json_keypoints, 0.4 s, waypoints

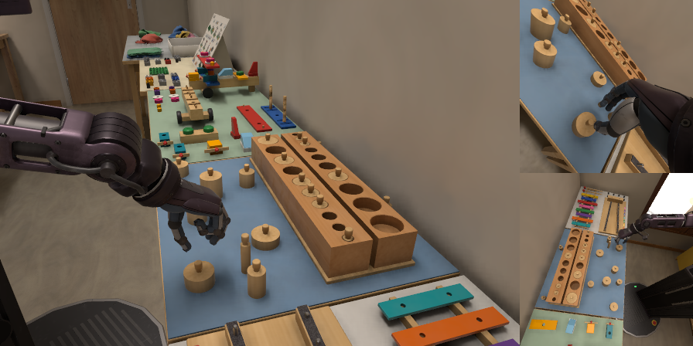R 148 -441 81, 0 0 -100, 97 -24 0, 26, tips 12 20 104, 20 59 106, 5 59 106, -8 34 55, -18 33 50. Base. Camera -116 -827 423, 64 62 -45, 70 -72 -1
{"arm": {"points": [147.2, -441.1, 200.6, 125.1, -435.6, 80.5, 170.2, -446.9, 80.7], "thumb": [12.1, 19.9, 104.2], "index": [19.6, 58.8, 105.5], "middle": [5.4, 59.1, 105.5], "ring": [-8.0, 34.0, 55.3], "little": [-18.3, 33.1, 49.5]}, "base": [0.0, 0.0, 0.000]}

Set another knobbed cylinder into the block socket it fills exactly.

{"arm": {"points": [140.3, -440.1, 180.9, 118.0, -434.1, 60.8, 163.4, -446.1, 61.0], "thumb": [12.1, 19.3, 104.7], "index": [19.6, 58.7, 105.5], "middle": [5.3, 59.3, 105.6], "ring": [-8.1, 34.1, 55.9], "little": [-18.1, 33.1, 49.1]}, "base": [-0.1, -0.1, 0.000]}
